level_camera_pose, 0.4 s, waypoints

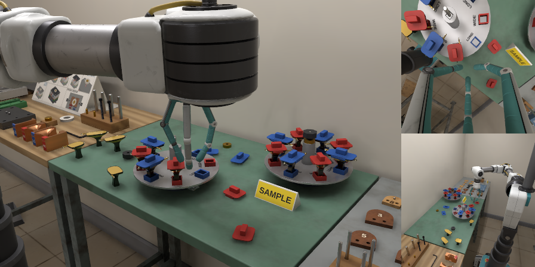R -34 370 792, 0 100 3, 86 2 -51, 31, tips 0 -22 200, 19 11 199, -19 11 200. Base. Camera 496, -1 36 93, 100 3 0
R492593448500600503586502449031t500500500i500500500m500500500 B500500500

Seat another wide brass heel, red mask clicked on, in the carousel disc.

R518611419500600500566500425031i501501500
